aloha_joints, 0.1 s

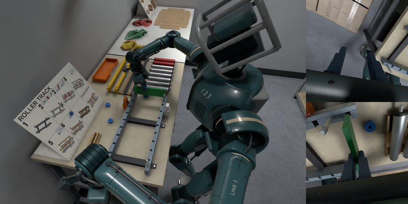R joints 74 67 -77 114 -82 99 60, 350 -292 107, -28 6 -96, -22 -98 0, 7. L joints 110 64 -97 99 100 -99 35, 447 344 232, 0 0 -100, 0 -100 0, 45. Torso joints 383. Base. Camera 311 566 843, 0 -71 -70, -100 1 0
[1.916, 1.116, -1.694, 1.728, 1.751, -1.734, 0.619, 0.41, 1.299, 1.171, -1.352, 1.984, -1.432, 1.730, 1.039, 0.07, 0.383, 0.000, 0.000, 0.000]

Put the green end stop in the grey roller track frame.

[1.916, 1.114, -1.694, 1.727, 1.751, -1.734, 0.620, 0.41, 1.295, 1.174, -1.354, 1.976, -1.431, 1.731, 1.027, 0.00, 0.383, 0.000, 0.000, 0.000]
